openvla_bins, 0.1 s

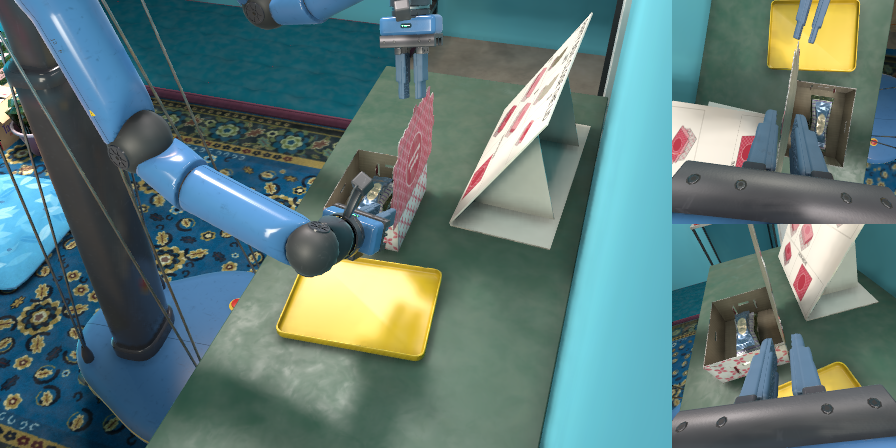R 76 -14 1228, 49 -22 84, 86 30 -42, 18. L 129 -225 1253, 5 97 26, -91 -7 41, 18. Base. Camera 956, -5 -75 -66

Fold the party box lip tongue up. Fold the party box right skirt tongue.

129 126 130 128 128 128 50 128 130 130 128 128 128 50 128 128 128
